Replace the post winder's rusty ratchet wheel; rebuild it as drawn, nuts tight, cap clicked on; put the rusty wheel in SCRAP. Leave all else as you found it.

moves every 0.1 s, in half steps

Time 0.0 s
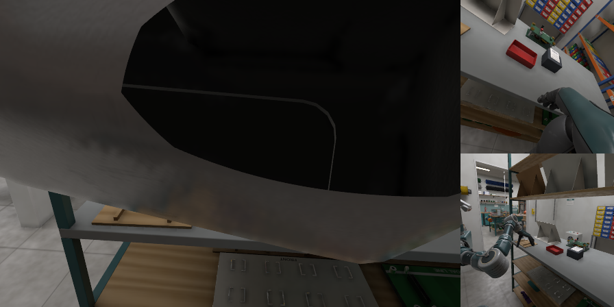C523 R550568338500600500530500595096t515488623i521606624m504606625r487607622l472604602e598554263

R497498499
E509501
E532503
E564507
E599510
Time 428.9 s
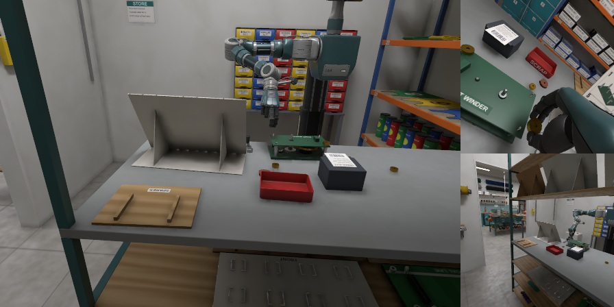C523 R550583530499600499495499400019t515531624i524563625m506565625r490543556l478542551e507512622

R512508503500496498500t500517495
Rt501518494
Ri499493498
hold
R502500502
R502506500
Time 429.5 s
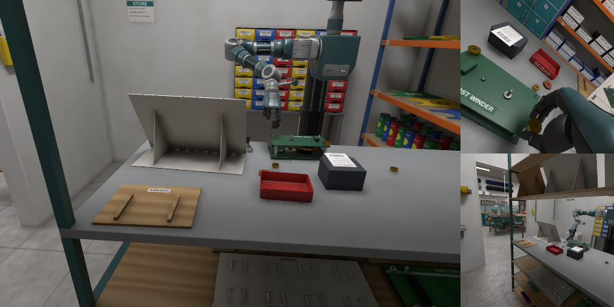C523 R552584530500600499497499400019t515530624i524563625m506565625r490543556l478542551e507512621

R504514500
R504522500
R504526500
R504524502
R504518502
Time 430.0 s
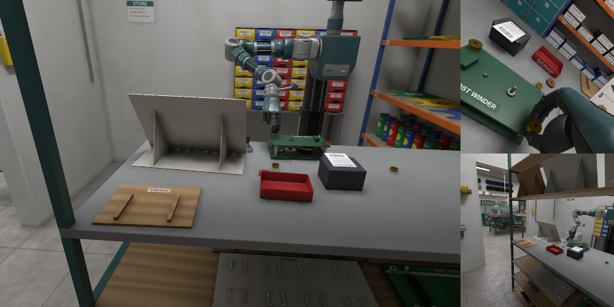C523 R552589529501600500497500400019t515530624i524563625m506565625r490543556l478542551e507512618

R502512502
R502510502
R502506502
hold
Rt501520494m499489496
Rt501518494m499490496
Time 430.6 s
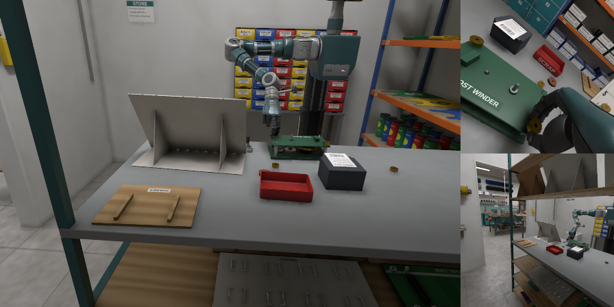C523 R552592529501600499497499400019t515530624i524563625m506565625r490543556l478542551e508512617

R502500502500506500500t501521493i498493498m500489496
R502502502500538500500t501520493
R502502500500574500500t501517494i499494498m500490496
R504502500500596500500t500515495i499495498m499491496
R504500498500606500500t500514496i499495499m499492497e518504395
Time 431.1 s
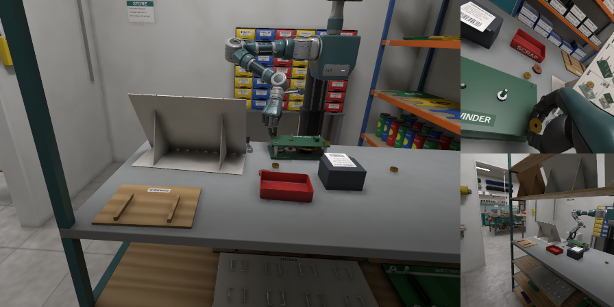C523 R552592529501600499455500411019t515530624i524563625m506565625r490543556l478542551e509513608

R504500498502610500500t501515496
R502500498502610500500t502517495i499494499m500490497
R502500500502610500500e541504398
R502500500500610500500t503516495i499496499m500491497
R502500500500612500500t503515496i499497499m500492497
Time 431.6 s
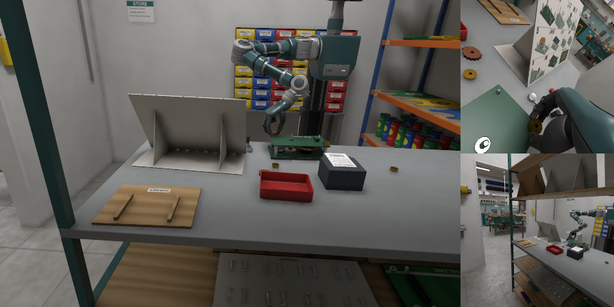C523 R552592529501600499401500488019t513530624i524563625m506565625r490543556l478542551e517514581

R502500500502612498500t503513496
R502500500502610498500t503512497i500497499m500493497
R502500500500610498500m500492497
R502500500500610498500t502513496e513510483
R502500500500612498500t503515496i499495499m500491497
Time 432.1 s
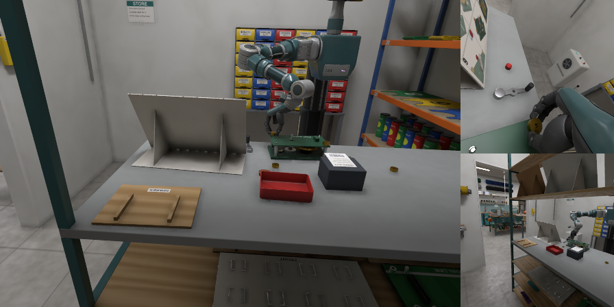C523 R552592529500600499435501576019t514530624i524563625m506566625r490543556l478542551e524518572

R500500500500612498500
R500500500500610498500m499490497
R500500502498610498500t502513496i499495498
R500502502498612498500t502512496m499491497e478502533
R500500502498612498500t501511497
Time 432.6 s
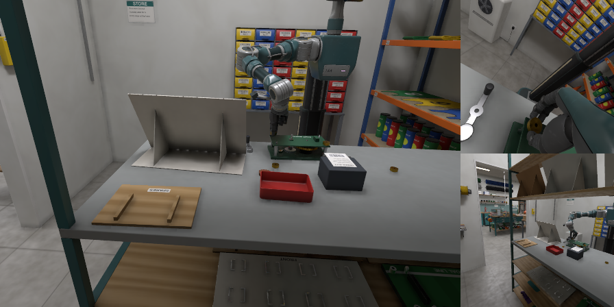C523 R551592529500600500528500596019t515531624i524564625m506566625r490543556l478542551e521520576

R500500502498610498500t501512497m500491497
R500500502498610498500t502516495i499493498m500489496
R500500502498612498500t502518494i498492498
R500500502498612498500t502517494
R500500502498612500500
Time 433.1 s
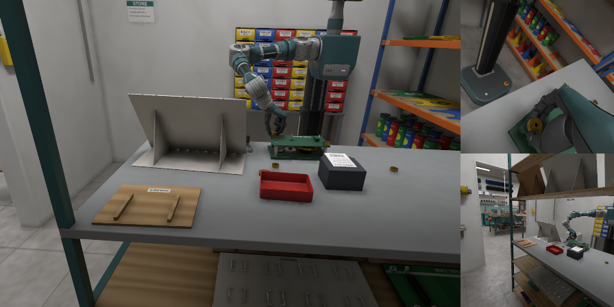C523 R551592529500600500596500529019t515531624i524564625m506566625r490543556l478542551e513518593

R500500502498612500500t501516495i499492498
R500500502496610500500
R500500500496600498500
R500500500496586498500
R500500500498578500500
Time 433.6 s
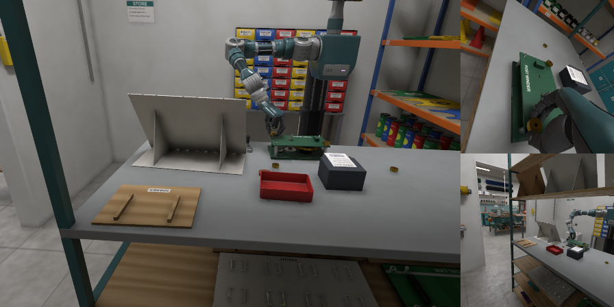C523 R552592530501600500582500443019t516531624i524564625m506566625r490543556l478542551e508512613

R500498500498554500500
R500498500498524500500t500515495i498493498m500490496
hold
Rt500514495
Rt500513496i499494498m500491497
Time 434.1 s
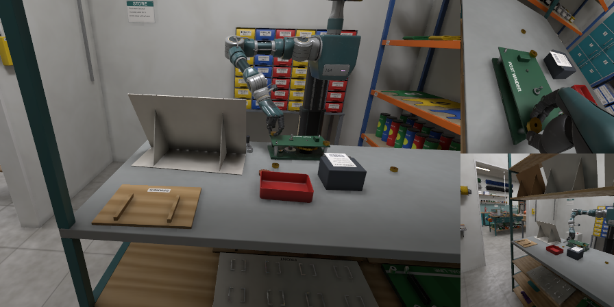C523 R552592530501600500566499425019t515531624i523564625m506566625r490543556l478542551e508510616

R500498498500490502500t500506499i500497500m500496499
R500498496500474502500t500500501i500501500m500501500
R500500496500448502500t500499500i500501500
R500500498498424500500t499499500i500502500m500502500
R502500500500406500500t499498499i500502500m500503500
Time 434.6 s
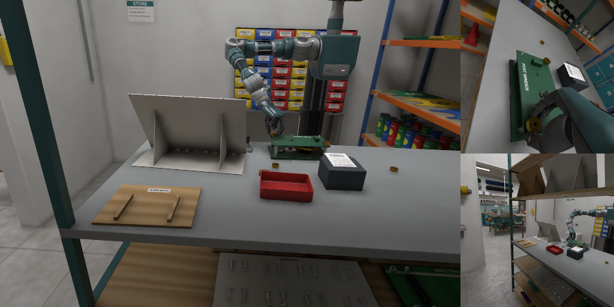C523 R551592529500600500587500451023t516529624i524567625m506567625r490543556l478542551e508513611

R504498500500396500500t499497500i500503500m500504500
R504496500500390500500t499495500i500504500r500498503l500498504
R504496502500388500500t499495500r500499503l500499503e527526411
R504496502500386502500i500501500m500501500r500498507l501498506
R504496500500386502500r500500504
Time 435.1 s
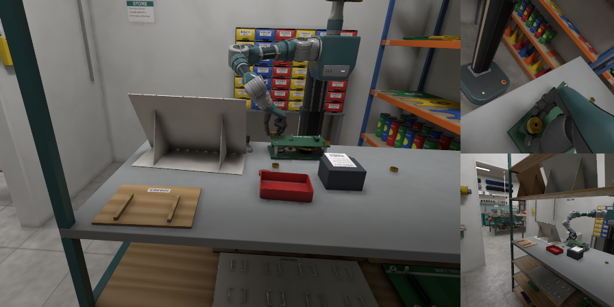C523 R552592529501600499589500545033t515523624i524572626m506571625r490541560l478540555e514520590

R504498502502386502500r500500504l500500503
R504498502502386502500r500500502l500500502
R502498502502388504500r500500502l500500502
R502498502500388504500e528496453
R502498502500386502500r500499501
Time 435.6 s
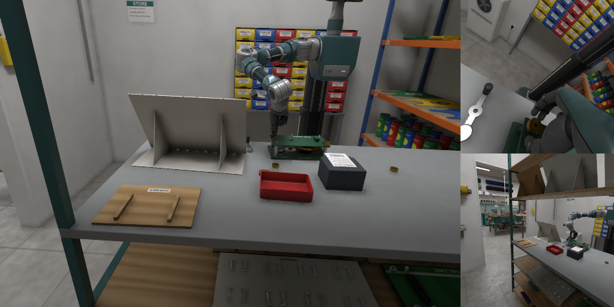C523 R552592529501600499509501600034t515523624i524571625m506571625r490541565l479539559e522522575

R504498500500386502500r500499501e518480471
R504500500500386502500
R504498500500386502500
R502498502500388502500e491484510
R502498502500388502500
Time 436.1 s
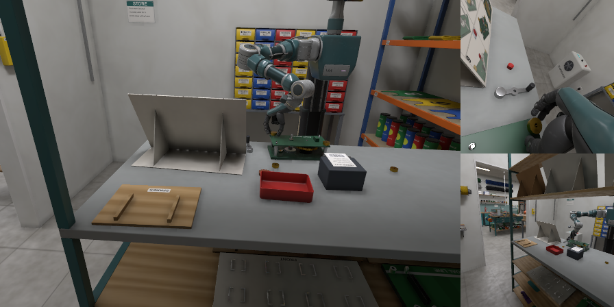C523 R552592529501600500420501560034t515523624i524571625m506571625r490540566l479539559e523517573

R502498502498388502500
R502498504500388502500
R502498504500388502500
R504500502500388500500
R502500502498388500500
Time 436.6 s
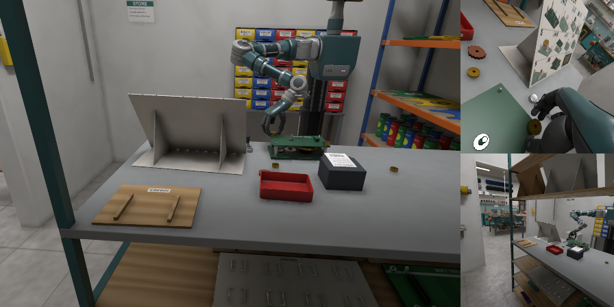C523 R552592529500600500407500463034t515523624i524571625m506571625r490540566l479539559e515514587

R502498502498388500500
R502498504498388502500
R502498502498390500500
R500500502500398500500t500503500i500496500m500497500
R498498502498414500500t500504500i500495500m500496500
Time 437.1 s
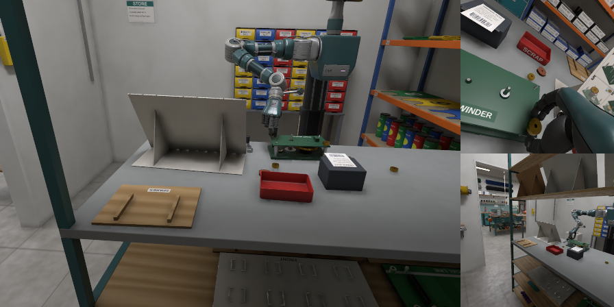C523 R552592529500600501479501402033t515523624i524570625m506571625r490540566l479539559e508513613

R500498502498426498500t500504500i500495500m500496500
R500498500498434498500t500504500i500496500m500496500
R500496498498456498500t500503500m500496500
R500498500498484500500t500502500m500499500
R502500502500518500500t501515496i499493498m500495498r500500499l500500499
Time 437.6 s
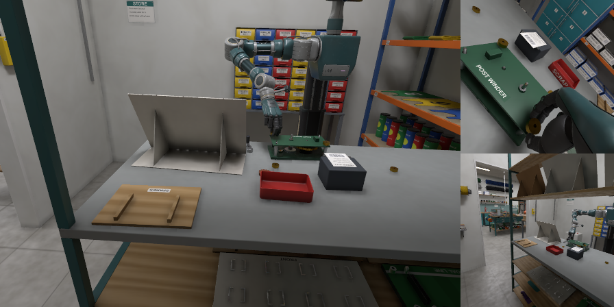C523 R552592529500600499526499403023t515526624i524565626m506565625r490540566l479539559e507512619

R502500502500546498500t502527490i498487495m500490495r500500497l501500497
R502498500500562498500t503529489i497485495m499488495
R502498500500572500500i497485495m499487495r500500497
R504498498500588500500t505526491m499488496r500500497l501500498
R502498498500602500500t504523492i498486495m500490496l500500498e508506414
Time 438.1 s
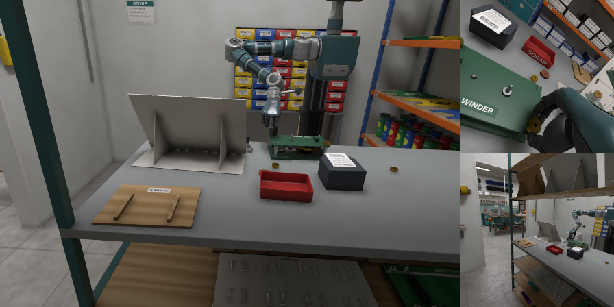C523 R552592529501600500470500405018t514530624i523563625m505563624r490540562l479539556e508513612

R502498498500610500500t504520494i499489497m500493497r500500497l500500498
R502498498500614500500t503516495i499492497m500495498r500500497l500500498
R502498498500616500500t503513497i499494499m500497499l500501498e538506386
R502498498502616500500t503510498i499495499m500498500r500501498l500501498
R502498498502616500500t503509498m501499500
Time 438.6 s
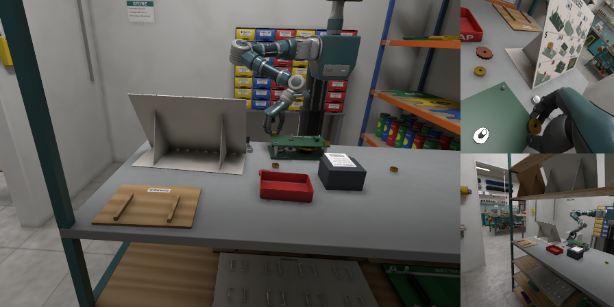C523 R552592529501600498403501475020t514527624i523563625m506563625r491540558l479540553e516515585

R502498500502616500500t504508498i500497499r499501499l500501499
R502498500502616500500t504506498i500498499m500499499r499501499
R502500502502618498500t502504499r499501500l500501500e526512461
R504500504502618498500t502506498i499498499m500496498e520498471
R504498504502616498500t502511498i499495499m500493498
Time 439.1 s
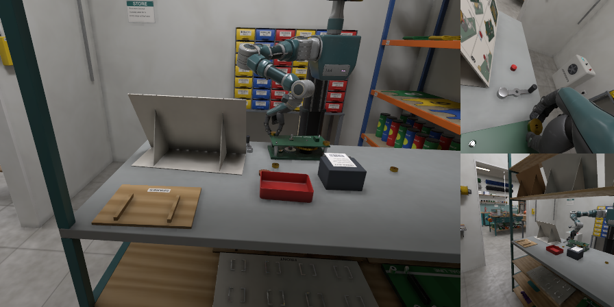C523 R551592529500600499430501571020t516529624i524562625m506565625r490542557l478541552e523517572

R504498502502616498500t502520494i499491497m500490496e504500494
R504498502500616498500t502525492i498487496m499486495r500501500
R504498502498616498500t501523492i498488496m499487495r500501499l500500499
R504498502498614498500t500519494i498489497m499488496
R504498502500614498500t499513496i499492498m500492497
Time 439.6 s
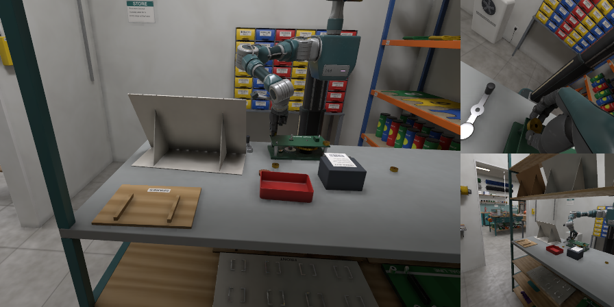C523 R551592529500600499526501597018t517531624i524562625m506564625r490543557l478542551e521519575

R504498500500616498500t499507498i499495499m500495499r500501499
R502498500498616498500t498505499i499497499m500496499
R502498500498614500500t498504499m500497499
R502500500498614500500t498503499i499497499r500499501l501500501
R502500498498614500500t498503499i499497499r500499502l501499502
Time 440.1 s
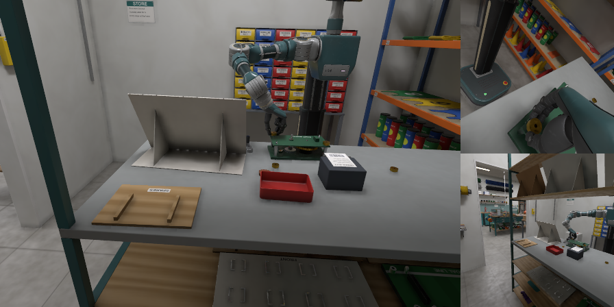C523 R552592529500600501596500526020t517529624i524563625m506565625r490543556l478541551e512517593

R500498498496616500500t498502499i499498499m500497499r500499503
R498498498496612500500t498505499i499497499m500496498l500499502
R498498500496598500500t498509498i499495499m500494498r499500500l500501500
R500498500498582500500t499513496i499492498m500492497r500500498l500501499
R500498500498570500500t499514496r500501498
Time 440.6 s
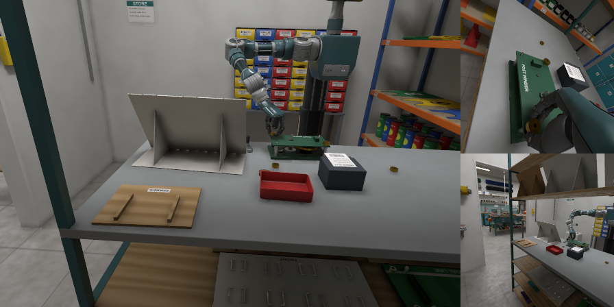C523 R552592529500600501579500439020t516529624i524563626m506564625r489542558l478541553e508512613

R500498500496544500500t499512497r500501498l500500498
Rt499510497i498494498m500494497
Rt499509498i498495499m500495498
Rt499508498i499496499m500496498
R500498500500496502500t499506499i499497499m500497499
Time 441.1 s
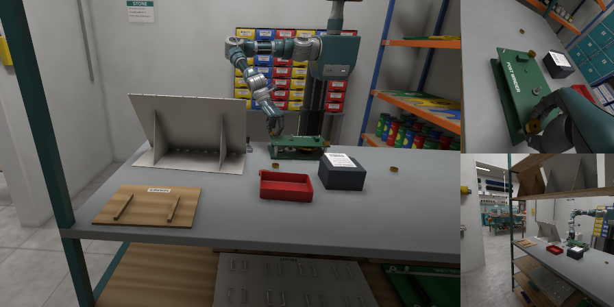C523 R552592529501600500565499424020t515528624i524563626m507564625r490543556l478541551e508511616

R500500500500482502500t500502500i500499500m500499500
R498500500500466504500t500499500i500500499m500501500
R498500500500440504500i500501500
R502502502500420502500t499498500i500501500m500502500
R504502502500404502500t499498500i499501500m500502500
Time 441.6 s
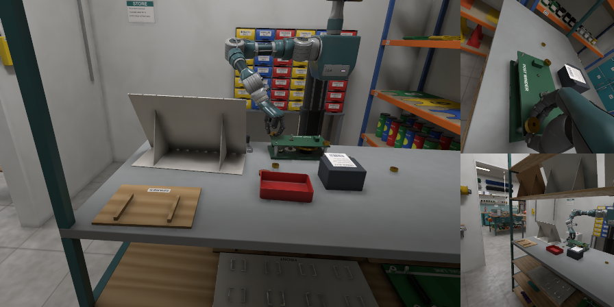C523 R552592529500600500589500454024t516527624i525566626m507566625r490543556l478541551e508513610

R504500504500394502500t500495500i500505499m500505500r500499501l500500501e516522417
R504498504500388502500t500496500i499506499r500500503l501498503
R504498502500386500500t500497500i499505499r500498506l501498505
R504500504502386502500i499502500r500499504l501499503
R502500502502386502500m500501500l500500502e539512412
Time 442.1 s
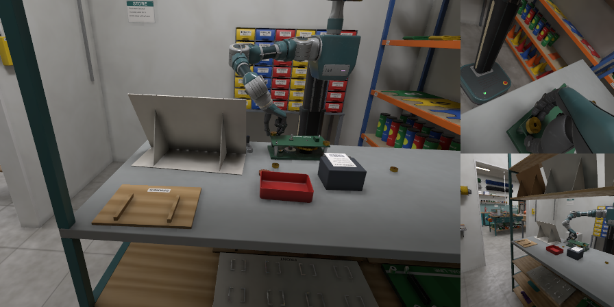C523 R552592529501600499588500548034t515522624i523572625m507571625r490541561l478539555e514519589

R502500502502386504500i500499500r500500502l500500502
R502498502500386504500
R502498504500386504500r500500502
R502498504500386504500r500500502l501500502
R502500502502386504500r500500502
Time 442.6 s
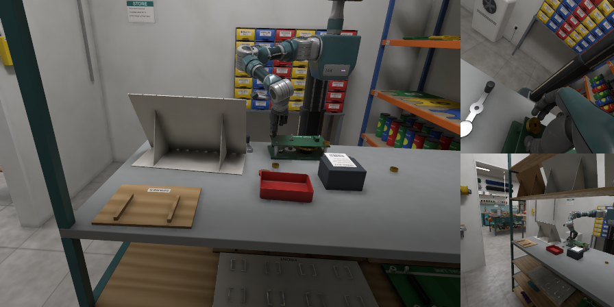C523 R552592529502600499505501600034t515522624i523572625m507571625r490541564l478539558e522520574

R502500502500386504500e513490479
R502498502500386504500r500499501l500500501
R500498502500386504500r500499501
R500498502500388504500
R502498502498388502500
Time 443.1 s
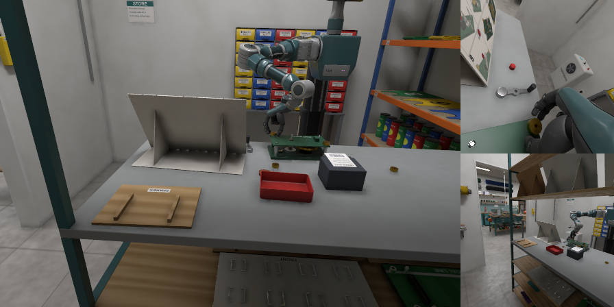C523 R552592529500600500417501556034t515522624i523572625m507571625r490540566l478539559e523517573

R504498502500388502500e474480537
R502500502500388502500
R502498502500388502500
R502500504500388500500
R502498502500388500500
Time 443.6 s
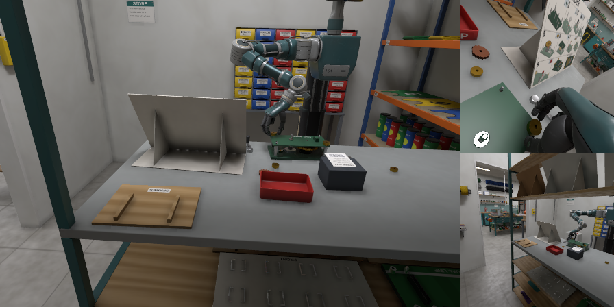C523 R552592529500600500408500460034t515522624i523572625m507571625r490540566l478539559e514514588

R502498502498388500500
R502498502498388500500
R502500504498390500500
R500498502498398500500t500505500i500496500m500495500
R500498502498414500500
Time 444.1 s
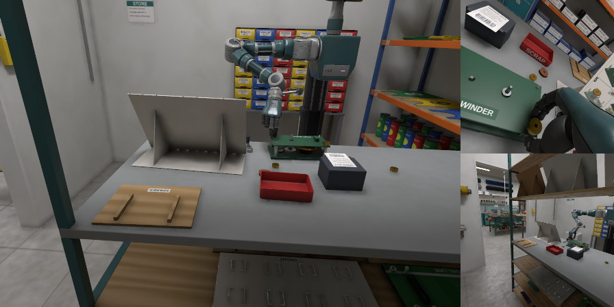C523 R552592529500600501483501401033t515523624i523571625m507570625r490540566l478539559e508513614

R498498500498428500500t500505500m500495500
R498498500498440498500t500504500i500496500m500496500
R500498500498464498500
R500498500498494498500t499501499i500499500m499500500
R502500500500526500500t500516495i499495498m499494497r500500499l501500499
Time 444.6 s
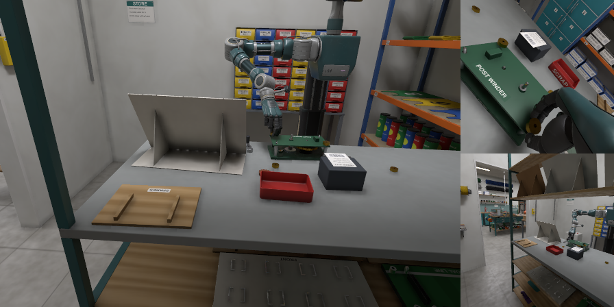C523 R552592529500600499525499403024t516527625i523565625m507565625r490540566l478539559e507512619

R502500502502552500500t502530489i499489496m499487494r500500497l501500497
R504498500500564500500t504534486i498486495m499485493
R502498498498578500500t505535485i498485495m499483493r500500497
R502498498498596500500t505534485m500484493r500500497l501500498
R502496498500608500500t503530487i498487496m500486494l501501498
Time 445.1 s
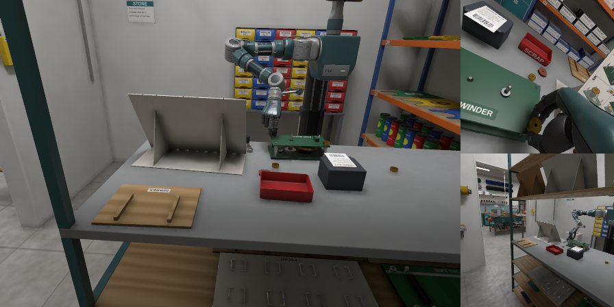C523 R552592529501600500464500407018t516530624i523564624m505563624r490540562l479539556e508513610

R502498496500614500500t502527490i499489497m500488495r500500497l500501498e524508387
R502498498500616500500t502523492i499492498m500490496r500501497l500500498
R500498498500618500500t502519494i499495498m500492497l500500498e540504390
R500498500502618500500t503514496i499497499m500494498r500501497l500501498
R500498500502618500500t503511497i500499499m500496498l500501498e542508418
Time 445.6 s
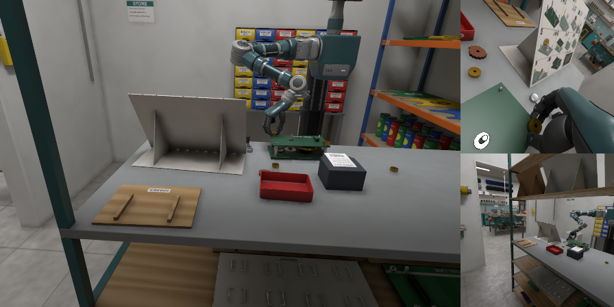C523 R552592529501600499402501483020t514529624i523564624m506564625r490541558l479540553e517515583

R500498500502618500500t503510498i500499500r500501498
R500498500502618500500t503513497i500497500m500494498r500501499l500501499
R502498502502616500500t504519494i499494499m500490497r500502499e524512465
R502498502500616498500t504521493i499493498m500489496e517502475
R502498502500618498500i499492498m500488496
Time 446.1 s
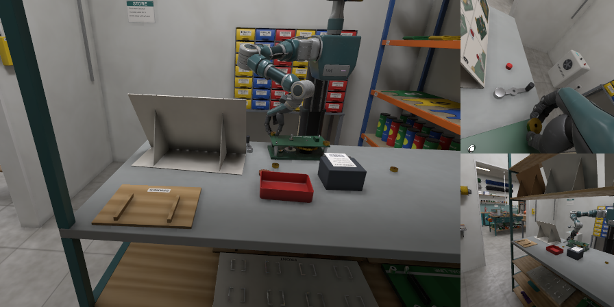C523 R552592529500600499435501576019t515530624i523564625m506565625r490543556l478542551e524518572

R502498502500618498500t503517495i499493498m499489496
R502498502500616498500t502516495i499494498m499490497
R502498502500616498500t502514496i499495498m499491497
R502498502500618498500t502513497i499495499m500492498
R502498502498618498500m500492497
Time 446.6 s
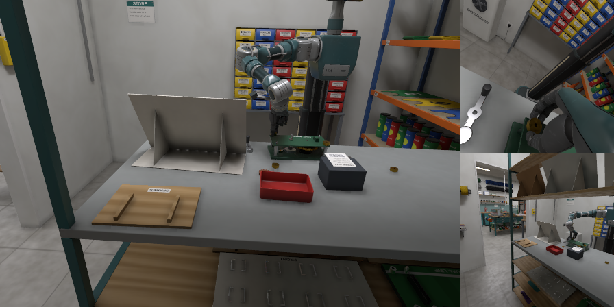C523 R552592529499600500533501594019t516530624i524564625m506564625r490543556l478542551e521520576

R502498502498618498500i499495499e465488560
R502498502498618496500t501511497i499496499m500493498
R500498500498618496500t500508497i500498499m500495498
R500498500498616498500t500506499i500499500m500496499
R502498500498616498500t500504499m500496499r499499501l501500501
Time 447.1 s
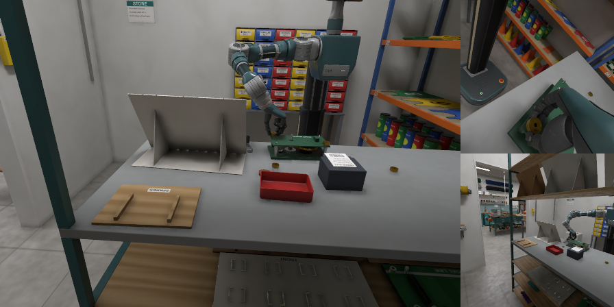C523 R552592529499600500598501519020t517530624i524565625m506565625r490543556l478542551e512517595

R502498500498618498500t500508498i499496499m500493498
R500498500496608498500t500510497r500500501
R500498500496592500500t500509498m500494498r500501500
R500498500498580500500t499508498i499497499
R500498500498562498500
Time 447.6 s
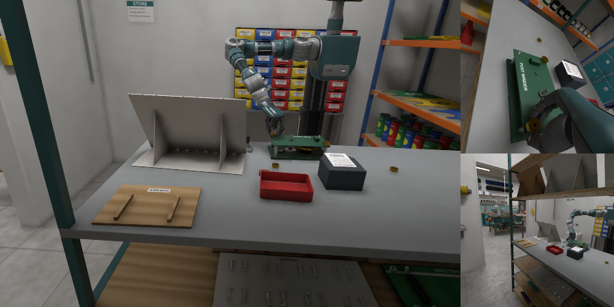C523 R552592529499600500576500435020t517529625i524565625m506564626r490543557l479542552e508512614

R502496500498534498500r500500499l500500499
hold
Rt499509498
hold
R500498500500492500500t500505499i500498500m500497499
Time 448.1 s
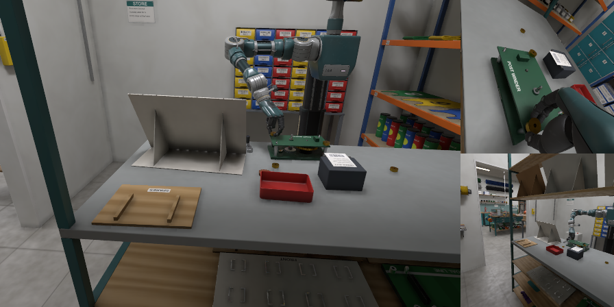C523 R552592529500600499566499425021t517529625i523565625m506564626r490543556l478542551e508511616

R500500500500478500500t500501500i500499500m500499500
R500500500500458502500t500499500i500501500m500501500
R502500500500432502500t499498500i500502500m500502500
R502500500502414500500t499498500i500502500m500503500
R504500500502402500500t499497500i500502500m500503500
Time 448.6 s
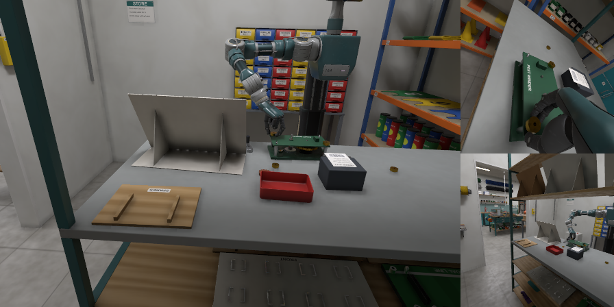C523 R551593529500600499592500461025t517527625i524568626m506566626r490543556l478542551e508514609

R504498502500392500500t499495500i500505500m500505500r500498502l500499501e518520415
R504498504500388500500i500505500r500498506l500498505
R504496502502386502500i500504500r500500505l500499504
R506500502502386502500t499499500i500499500r500499503l500499503
R504498502502388502500r500500502l500500502
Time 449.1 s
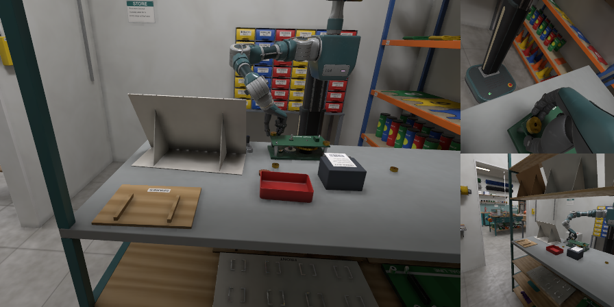C523 R552592529501600499583500556035t516522625i524573626m506571626r490541561l478540555e515519587

R502498502502388502500r500500502e538508430
R502498502500386504500r500501503l501500502
R504498502500386504500r500500502
R504498504500388504500r500500502l500500502e524492461
R502498502500388504500l500500502
